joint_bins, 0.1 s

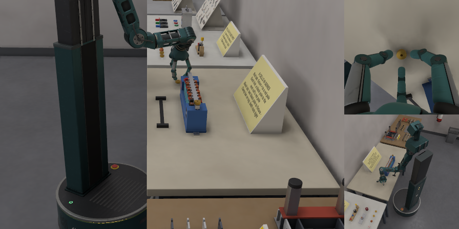R joints -51 11 83 40 -100 85, 245 320 42, -1 0 -100, 88 -48 -1, 43, tips 0 -30 152, 26 15 152, -26 15 153. Torso joints 781. Base. Camera 1209 -1569 856, -42 80 -44, 88 48 3

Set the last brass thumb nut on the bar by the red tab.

128 129 121 127 133 124 74 128 128 128 128 128 128 128 128 128 128 128 128 128
